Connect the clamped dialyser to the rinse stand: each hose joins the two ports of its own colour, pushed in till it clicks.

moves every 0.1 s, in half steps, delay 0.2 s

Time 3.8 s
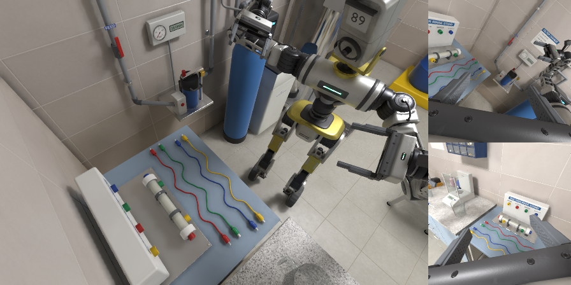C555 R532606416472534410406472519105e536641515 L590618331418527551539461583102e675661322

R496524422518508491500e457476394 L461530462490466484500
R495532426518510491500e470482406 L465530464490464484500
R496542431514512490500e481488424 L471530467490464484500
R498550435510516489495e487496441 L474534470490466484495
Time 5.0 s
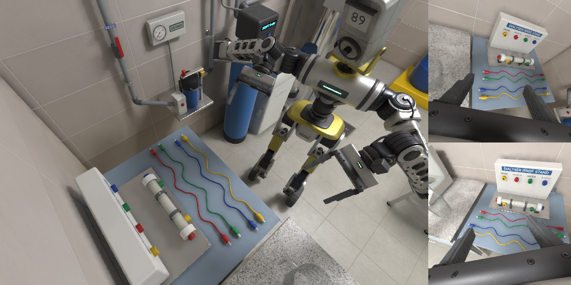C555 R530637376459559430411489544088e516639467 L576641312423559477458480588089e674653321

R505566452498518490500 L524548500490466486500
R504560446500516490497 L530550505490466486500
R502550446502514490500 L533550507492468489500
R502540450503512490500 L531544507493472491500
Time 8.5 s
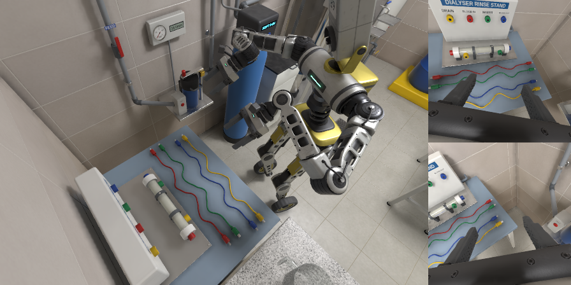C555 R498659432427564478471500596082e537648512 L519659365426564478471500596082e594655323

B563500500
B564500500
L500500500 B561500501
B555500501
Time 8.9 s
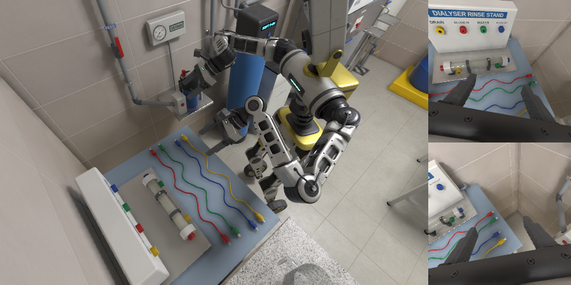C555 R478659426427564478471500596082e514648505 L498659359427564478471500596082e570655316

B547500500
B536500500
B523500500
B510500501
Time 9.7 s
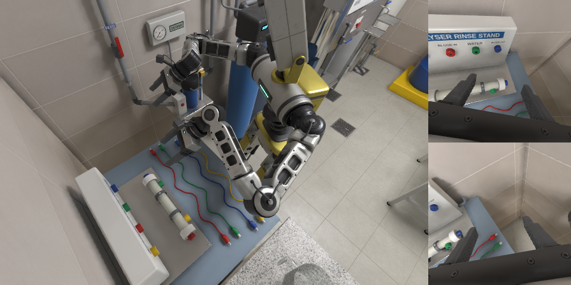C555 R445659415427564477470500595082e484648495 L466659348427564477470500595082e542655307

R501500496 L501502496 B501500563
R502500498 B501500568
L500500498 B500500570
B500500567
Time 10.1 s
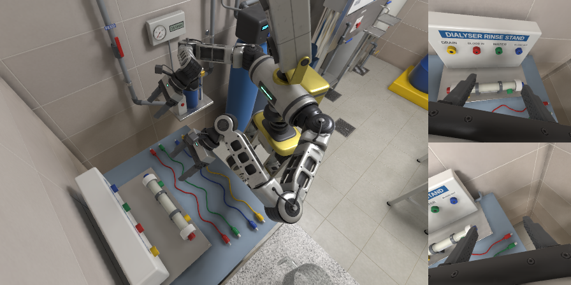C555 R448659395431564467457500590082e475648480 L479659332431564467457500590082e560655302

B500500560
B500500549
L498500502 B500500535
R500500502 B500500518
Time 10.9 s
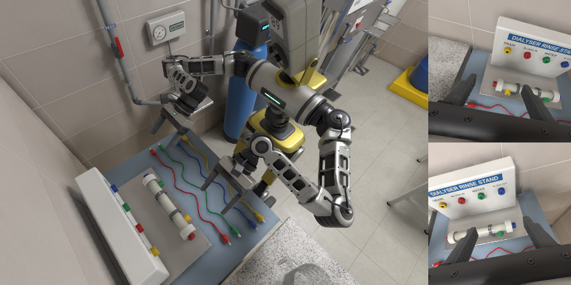C555 R460659360442564450435500576082e463648450 L506659307442564450435500576082e592655300

hold
hold
R501502508500506500500 L506502501500494500500
R504506517500512498500 L516506500502488500500
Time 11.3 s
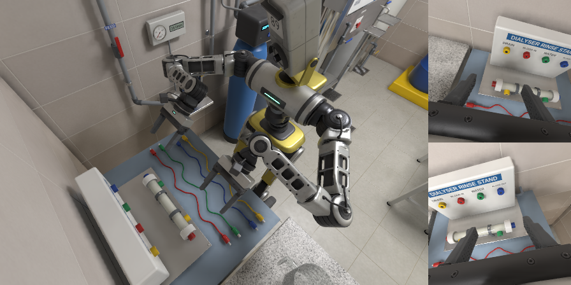C555 R459659361442564450435500576082e463648450 L505659308442564450435500576082e591655300

R506512527500522498500 L528512502502478500500e498492500
R508516538501530496500e501490496 L538516504504470499500e501480496
R509518546501536496500e500474498 L544518505504466499500e501470496
R509518550499538496500e500462498 L548520505504464499500e498466498
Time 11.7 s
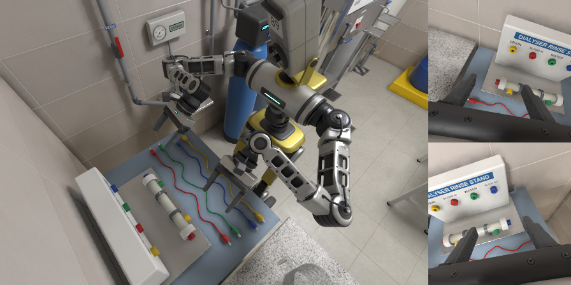C555 R460661365437565457444501583082e463648450 L509661308448565444426499568082e591655300

R509520548499538496500e501464496 L550520506504462499500e496466497
R511520550501538496500e503464496 L548520505504462499500e498464500
R511520550501538494500e503464494 L548520505506462499500e500450502
R513522550501538494500e503466494 L547522507506462499500e502436502
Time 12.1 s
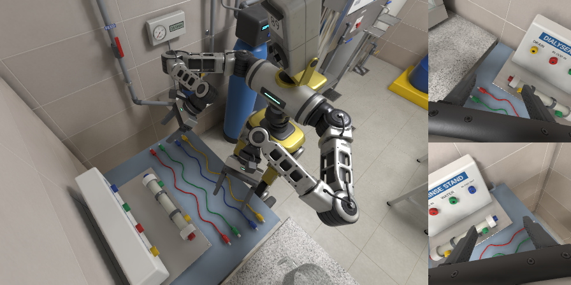C555 R462665376430567475469503595082e463642450 L520665309465567435411498546082e591648299

R513526548501538494500e503470492 L549526508504462499500e501434504
R513532548501538496489e505466493 L549532508504462499489e499444506
R513544550501540496500e505470495 L549544508506462499500e495464507
R513554550501540496491e503482494 L549554510506462499480e491484505
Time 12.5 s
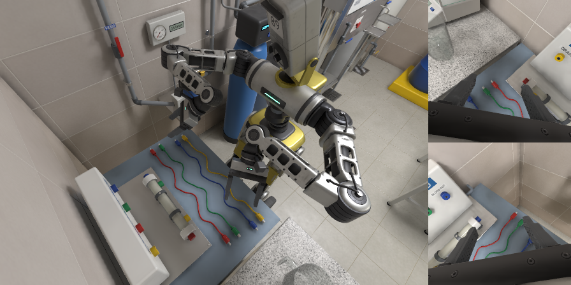C555 R465670386428570496497503600076e464635449 L530670311484569430402497519082e591636300

R513560548499538494500e501496492 L549560510506462499500e491498505
R515564549499538494490e499506492 L549562510504462499470e490504502
R517564549501538494500e499504492 L549566511504462499500e488504502
R517566549501538496494e502498490 L547566511506462499494e487500504
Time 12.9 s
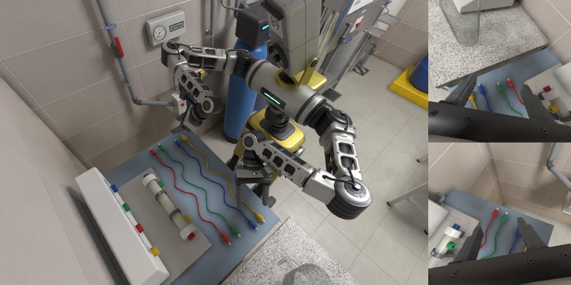C555 R468682397432572516525503597052e465631447 L540682312504572431400497491064e590632301

R515572547499538496500e504494486 L547572511506464501500e487494506
R515576545499536496500e504496484 L545576511504464501500e481494507
R514580541501534496500e500514484 L541580510504468499500e481514503
R513580536501530496500 L533578509504472499500
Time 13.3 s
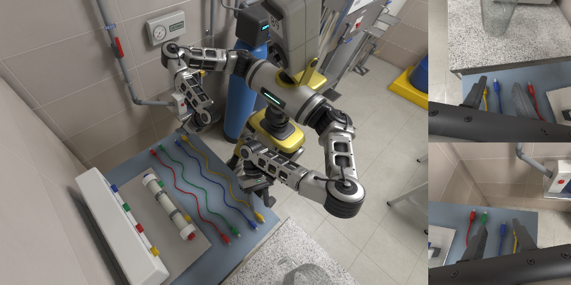C555 R471697407441574533551502586046e465631445 L551697315522574437406498465046e587632301

R510560526499520496500 L525560508504480501500
R506536515498512498500 L516536504502488500500
R503516507 L508516501
hold
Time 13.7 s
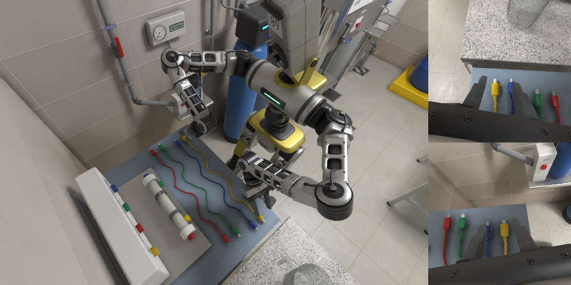C555 R474711414450575544566500575046e464637443 L557711316534575444414500448046e584637302

hold
hold
R498510500500500500497 L498512500500500500497
R496524501500500500493 L498526498
R493540503 L499540496
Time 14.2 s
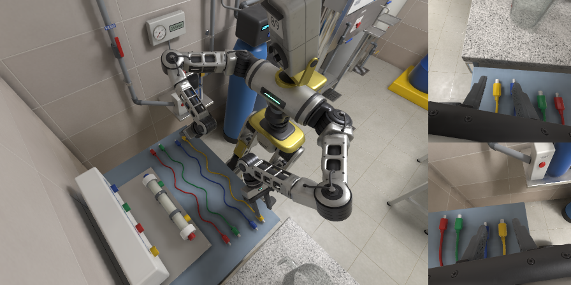C555 R474712415451575544567500574046e464638443 L558712316535575444415500447046e584638301

R491550505500502500500 L497548495500500502494
R493550505 L496550497
R495544503 L498544500
R498536502e500526500 L500534500
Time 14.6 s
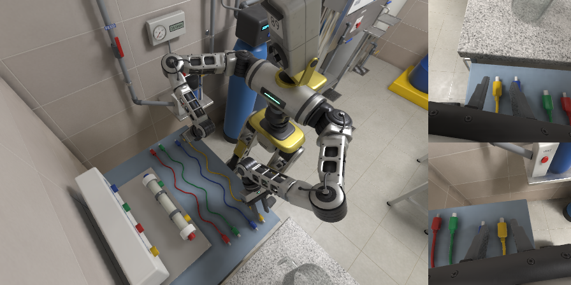C555 R473718415451575544567500574039e464642442 L557719316535575444415500447037e583643302

R500528500500500500497e500524502 L500526500
R500516498e500518500 L500518500e502516500
R500510498 L500510500
R500504500
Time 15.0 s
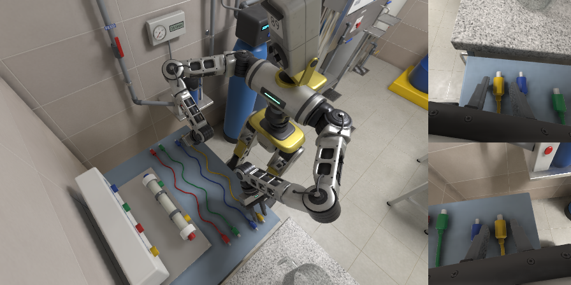C555 R472727416451575545568500573038e464648442 L557727315534575444415500447037e581648303

L500500500
R500500502500500500464 L500500500502500500463
hold
R500500500
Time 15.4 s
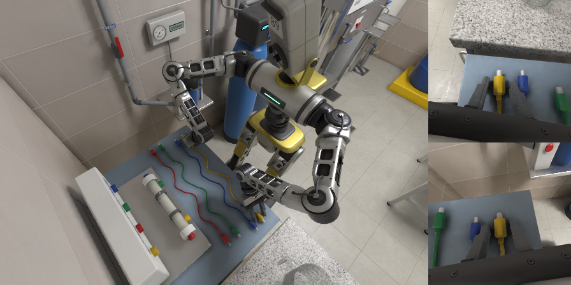C555 R472729416451575545568500573036e464650442 L557729316534576444415499447037e581649303

hold
hold
hold
R500488500500498500500 L500488500500502500500
R500472498498496500500 L498470500500504500500
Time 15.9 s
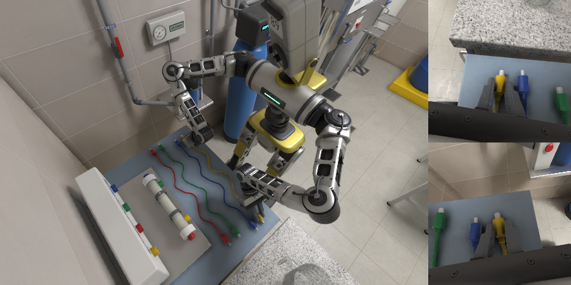C555 R472729416451575545568500573019e464650442 L557729316534576445415500447019e582649302

R500450498496492499500 L498446500500510500500
R499434496496490499500 L494430499500514502500
R500428488494486501500 L486426500500518502500
R500432476492480501500 L476434500500524502500
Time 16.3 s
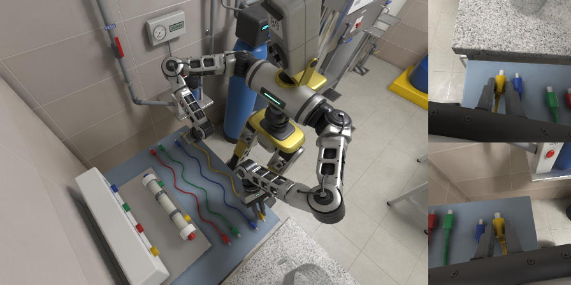C555 R472722415450576541565501576019e464646444 L557721315531576443412500452019e583646302

R500444460490474500500 L461448502499530504500
R502458450488472500500e505464493 L451462505499534504500
R505466440488468500500e503470490 L445472506501536504500
R506470436486466500500e505478491 L443476505501538506500
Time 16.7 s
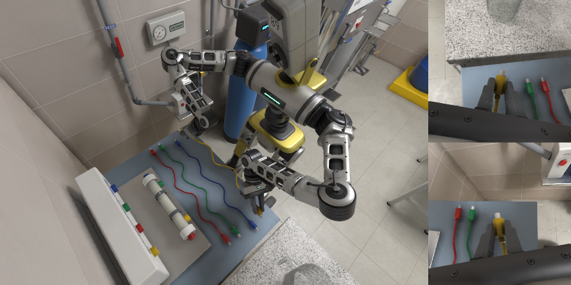C555 R472708409444578528552507585019e464638448 L550708316518577438405497469019e586637301

R506472436486466500500 L443476505501540506500
R506470436486468500500 L440476507501538506500
R508472436486468500500 L440482507501538506500e497480506
R508472434484468500500 L440488509501538506500e497482504
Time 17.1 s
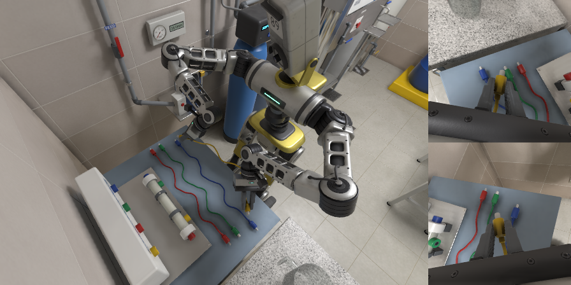C555 R473702396440580506530516594019e465632446 L538703317497577437400494497019e584632302

R506472434486466500500 L440498511501538504500
R502470434486466502500 L438506511501538504500
R492474430486468502500 L438512511501538506500
R483478427484468500500 L437514513501538506500
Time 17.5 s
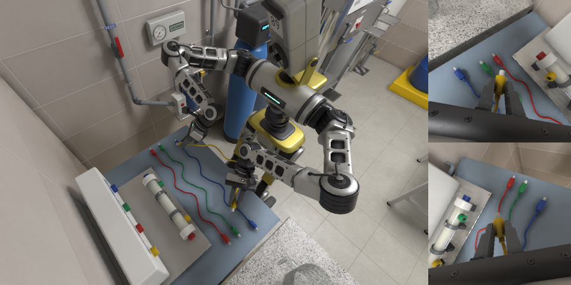C555 R474696382441579483506526596019e465629445 L525701319477578441404490525019e583629303

R476480421484466500500e500496512 L439516513501538506500
R468480420486466500500 L439518513501538506500
R466480418486468500500 L442526511501538506500e496510499
R466480418486468500500 L444536510501538504500
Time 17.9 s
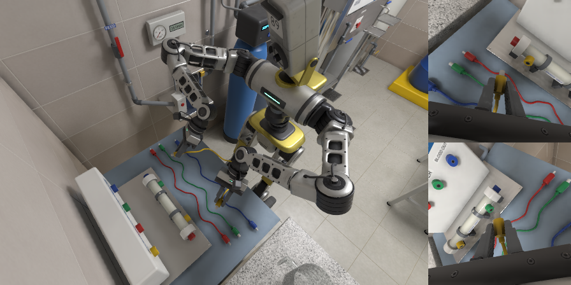C555 R470691366448576460483536592019e465628447 L512704322459576451415486550019e582631304

R466482418486466500500 L449542504501534504500
R466482418484466500500e499508492 L454544495501528504500
R468482420484468500500e500506486 L462536486502518502500
R469484424486470500500e501506478 L467524481502510502500
